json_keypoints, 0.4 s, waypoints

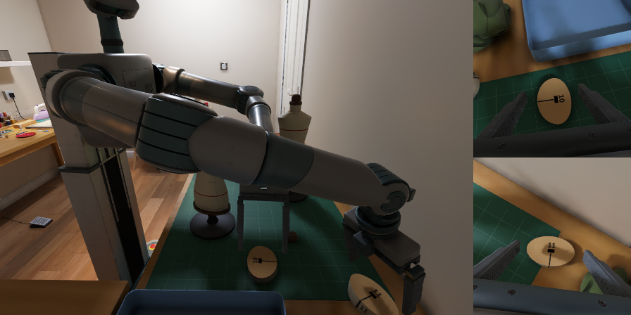R 818 -378 72, 26 13 -96, 45 -89 0, 128. L 562 -310 70, 2 -56 -83, -100 -3 0, 104. Base. Camera 563 -780 528, -13 91 -40, 99 13 -2
{"right": {"points": [787.1, -393.9, 186.4, 784.6, -312.5, 71.3, 851.8, -444.3, 71.8]}, "left": {"points": [559.8, -242.8, 169.8, 500.0, -311.7, 70.2, 623.9, -308.0, 70.4]}, "base": [0.0, 0.0, 0.000]}

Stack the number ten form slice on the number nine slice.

{"right": {"points": [787.1, -393.8, 186.3, 784.6, -312.6, 71.1, 851.9, -444.4, 71.7]}, "left": {"points": [560.4, -243.4, 149.1, 500.6, -312.2, 49.5, 624.5, -308.7, 49.8]}}
